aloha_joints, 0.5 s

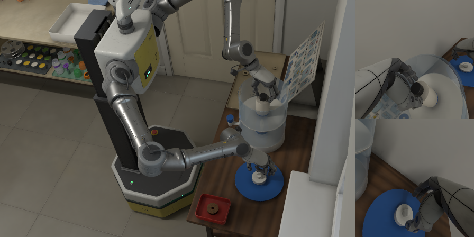R joints 58 63 -63 89 -126 52 -132, 699 -292 850, 2 0 -100, 100 0 2, 65, tips 12 10 134, 25 91 135, 7 92 136, -11 44 72. L joints 118 36 -116 109 65 -46 102, 660 -43 1034, 0 -1 -100, -98 20 0, 44, tips 14 -21 134, 25 -81 136, 7 -81 135, -11 -44 71. Torso joints 700. Base. Camera 866 -1249 2382, -30 57 -76, 94 32 -13
[2.058, 0.622, -2.018, 1.908, 1.132, -0.806, 1.779, 0.42, 0.014, -0.021, 0.134, 0.025, -0.081, 0.136, 0.007, -0.081, 0.135, -0.011, -0.044, 0.071, 1.009, 1.101, -1.103, 1.551, -2.195, 0.913, -2.307, 0.63, 0.012, 0.010, 0.134, 0.025, 0.091, 0.135, 0.007, 0.092, 0.136, -0.011, 0.044, 0.072, 0.700, 0.000, 0.000, 0.000]

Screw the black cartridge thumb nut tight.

[2.112, 0.306, -1.955, 1.567, 1.729, -1.424, 2.455, 0.42, 0.014, -0.021, 0.134, 0.025, -0.081, 0.136, 0.007, -0.080, 0.135, -0.011, -0.044, 0.070, 1.009, 1.100, -1.103, 1.550, -2.197, 0.913, -2.306, 0.63, 0.012, 0.010, 0.134, 0.025, 0.091, 0.135, 0.007, 0.092, 0.136, -0.011, 0.044, 0.072, 0.700, 0.000, 0.000, 0.000]
